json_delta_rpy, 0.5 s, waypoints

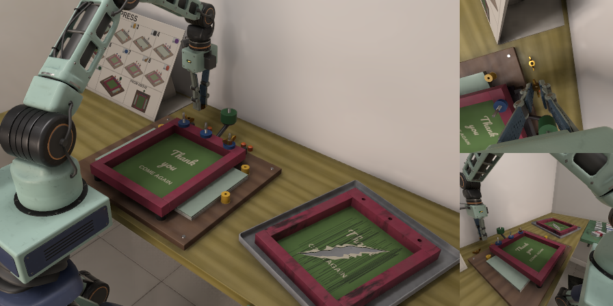R 632 104 893, 0 0 -100, 100 -2 0, 17. Base. Camera -387 -781 1621, 66 49 -56, 62 -79 3

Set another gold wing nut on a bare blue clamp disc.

{"arm": {"position": {"x": -34.5, "y": -58.4, "z": 61.9}, "rotation": {"roll": 0.0, "pitch": 0.1, "yaw": 0.0}, "grip": 0.06}}
